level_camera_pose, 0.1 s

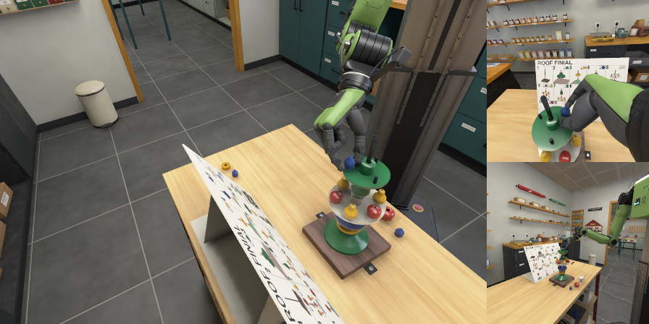R 172 372 391, 21 80 -56, -95 2 -32, 12, tips 15 26 124, 15 63 126, 7 45 63, -10 43 56. Camera 1403, -5 67 74, 100 8 0
R543593348521580444405502468012t500500500i500500500m500500500r500500500

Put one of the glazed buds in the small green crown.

R543593348521580444405502468015t500497500i499500500r500499501
